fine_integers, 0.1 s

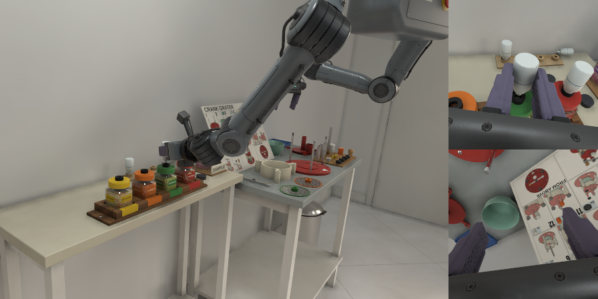R 546 -85 1051, 28 0 -96, 0 100 0, 94. L 263 588 963, 96 9 -26, 10 -100 0, 26. Base. Camera -638 964 1220, 82 -52 -24, -52 -85 7
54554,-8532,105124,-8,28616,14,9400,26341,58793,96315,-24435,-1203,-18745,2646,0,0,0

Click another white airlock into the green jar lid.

54560,-8544,105135,-8,28616,13,9400,26340,58792,95815,-24433,-1219,-18739,0,-7,11,0
